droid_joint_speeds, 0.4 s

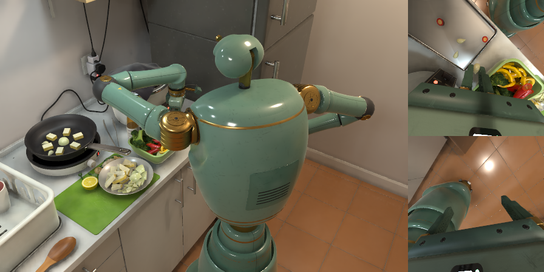R joints -17 74 -36 136 50 -77 84, 182 -321 711, 0 0 -100, 0 -100 0, 110. L joints 108 35 -98 120 126 -101 -7, 407 113 968, 0 0 -100, -84 54 0, 14. Torso joints 287. Base. Camera -798 551 1869, 71 -33 -61, -41 -91 1

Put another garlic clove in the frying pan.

[0.00, 0.00, 0.00, 0.00, 0.00, 0.00, 0.00, 0.00, 0.33, 0.50, 0.14, -0.04, 0.60, -0.43, -0.65, 0.90, 0.000, 0.000, 0.000, 0.000]
